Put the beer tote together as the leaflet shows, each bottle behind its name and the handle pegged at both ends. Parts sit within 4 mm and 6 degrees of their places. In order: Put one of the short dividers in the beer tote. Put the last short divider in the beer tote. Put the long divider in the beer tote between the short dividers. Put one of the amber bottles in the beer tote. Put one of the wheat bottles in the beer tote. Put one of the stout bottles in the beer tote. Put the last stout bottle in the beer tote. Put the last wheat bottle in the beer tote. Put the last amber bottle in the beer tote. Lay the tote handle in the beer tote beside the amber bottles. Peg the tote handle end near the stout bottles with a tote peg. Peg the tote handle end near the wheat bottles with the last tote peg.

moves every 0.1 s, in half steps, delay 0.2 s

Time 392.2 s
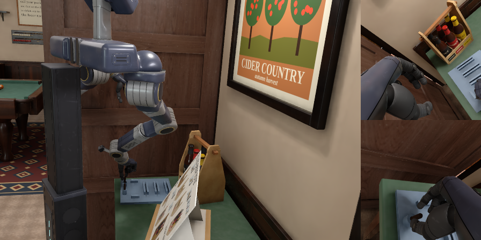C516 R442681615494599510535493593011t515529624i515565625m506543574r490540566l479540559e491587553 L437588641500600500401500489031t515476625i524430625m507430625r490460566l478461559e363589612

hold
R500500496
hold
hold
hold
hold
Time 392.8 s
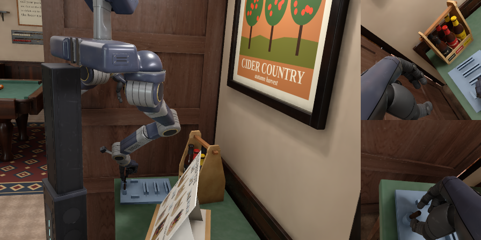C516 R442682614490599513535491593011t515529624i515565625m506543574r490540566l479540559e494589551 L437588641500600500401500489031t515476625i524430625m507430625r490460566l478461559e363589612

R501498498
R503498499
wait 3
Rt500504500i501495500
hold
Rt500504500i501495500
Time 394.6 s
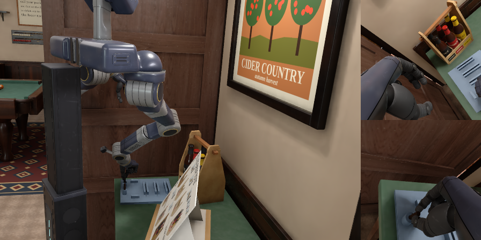C516 R443682615491599513535491593000t515535624i516556625m506543572r490540563l478540557e494589551 L437588641500600500401500489031t515476625i524430625m507430625r490460566l478461559e363589612

Rm500500497r500501497l500500498
Rm500500497l500500498
R499484497
R499460497m500500497r500501498l500501498e515478510
R506440501500502500500e527468513
R520432505501506498500e535464510
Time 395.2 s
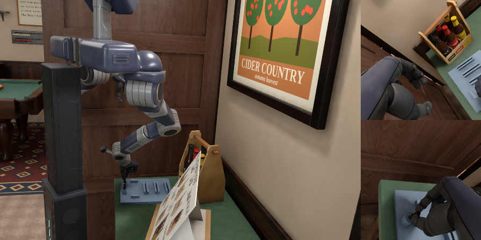C516 R443680614491599513535491593000t515536624i516556626m507544567r490541559l478540553e495588551 L437588641500600500401500489031t515476625i524430625m507430625r490460566l478461559e363589612

R538430514498510499500e539462507
R558430523498516499500e542460505
R571434528498520499500e542462500
R577438528496520498500e542464496
R580440527496522498500e538464496
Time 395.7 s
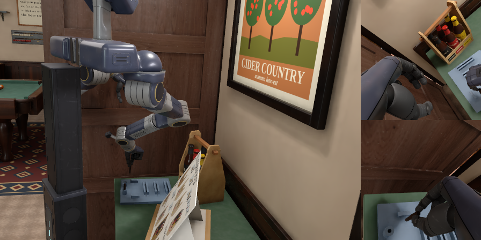C516 R451663618492599514543491590000t515536624i516556626m507544565r490541557l478541552e505578554 L437588641500600500401500489031t515476625i524430625m507430625r490460566l478461559e363589612

R580440527496522498500e537464493
R578438527496520498500e531464495
R578438527498520499500e529462494
R576436526498520499500e524464496
R574434527496520498500e519464498
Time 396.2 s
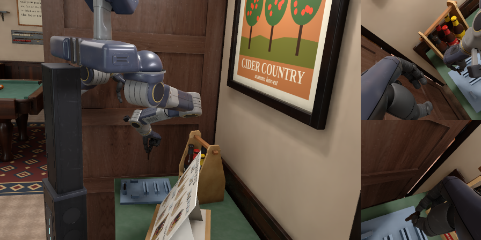C516 R473646626496599512560493580000t515536624i516556626m507544565r490541557l478541552e516568552 L437588641500600500401500489031t515476625i524430625m507430625r490460566l478461559e363589612

R572432530497522496500e510464503
R568430533497522496500e505464504
R568430535496522498500e499468506
R568430535496522498500e493468510
R573434533498524499500e489468513
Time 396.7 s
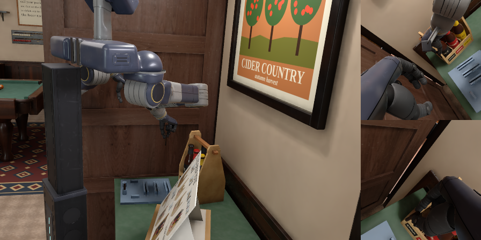C516 R493628635500600510574494567000t515536624i516556626m507544565r490541557l478541552e521558551 L437588641500600500401500489031t515476625i524430625m507430625r490460566l478461559e363589612

R578440531499526497500e484470515
R583448527497528496500
R586456524496530498500
R578474518496526498500
R556492509499518497500
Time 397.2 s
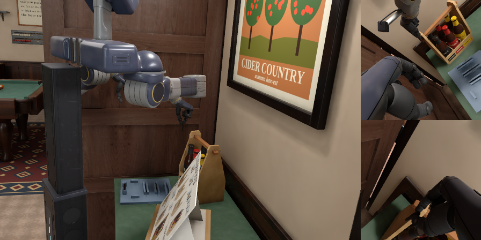C516 R515611644503600506588495547000t515536624i516556626m507544565r490541557l478541552e517550555 L437588641500600500401500489031t515476625i524430625m507430625r490460566l478461559e363589612

R532502502499510497500
R514502498
hold
hold
hold
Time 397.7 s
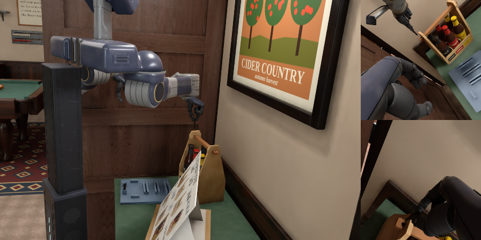C516 R528608648504600503594495534000t515536624i516556626m507544565r490541557l478541552e512550558 L437588641500600500401500489031t515476625i524430625m507430625r490460566l478461559e363589612

hold
hold
R497498496
hold
R498498495
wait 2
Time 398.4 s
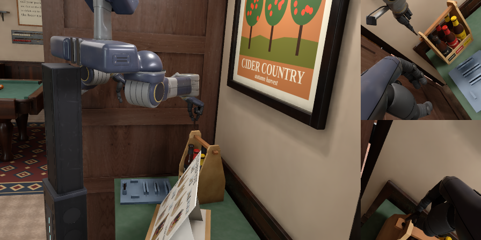C516 R528608648505600503594494534000t515536624i516556626m507544565r490541557l478541552e512550558 L437588641500600500401500489031t515476625i524430625m507430625r490460566l478461559e363589612

R501512494499500502500
R502524492496502503500
R503526490
R502520492497500501500
R502516492
R498514495498500499500
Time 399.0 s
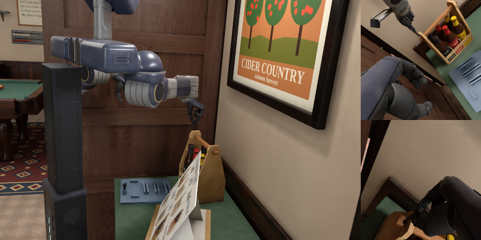C516 R528613647503600502594496533000t515536624i516556626m507544565r490541557l478541552e511552558 L437588641500600500401500489031t515476625i524430625m507430625r490460566l478461559e363589612

R499512497
R499510497
hold
hold
hold
